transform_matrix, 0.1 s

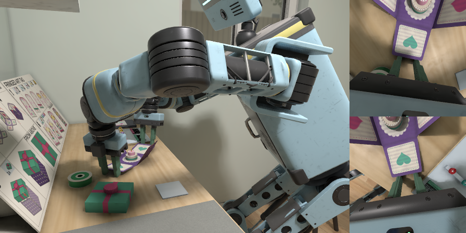R 484 -29 15, 4 19 -98, 97 -26 -1, 30. L 547 222 15, -5 -19 -98, -97 26 -1, 31. Base. Camera 320 853 337, 6 -97 -23, -100 -7 1
right matrix: 0.257 0.966 0.041 0.484 0.947 -0.260 0.189 -0.029 0.193 -0.010 -0.981 0.015; gripper: 0.030
left matrix: -0.255 -0.966 -0.045 0.547 -0.947 0.259 -0.190 0.222 0.195 -0.005 -0.981 0.015; gripper: 0.031
base: 0.000 0.000 0.000

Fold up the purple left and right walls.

right matrix: 0.254 0.967 0.036 0.485 0.951 -0.256 0.173 -0.024 0.176 -0.010 -0.984 0.025
left matrix: -0.261 -0.965 -0.036 0.546 -0.948 0.263 -0.180 0.218 0.183 -0.013 -0.983 0.025
